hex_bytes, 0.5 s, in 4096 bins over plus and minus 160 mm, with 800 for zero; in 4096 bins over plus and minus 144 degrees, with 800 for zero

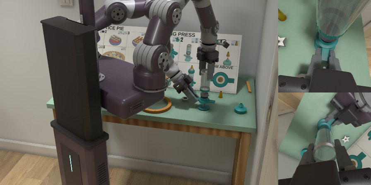R 289 704 1488, 0 100 0, -49 0 87, 44. L 247 838 1503, 62 74 -25, -37 0 -93, 17. Base. Camera 1679, -1 47 88, 100 2 0

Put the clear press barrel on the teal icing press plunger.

8117F98BD800800800922806800801800800800FF1800800800
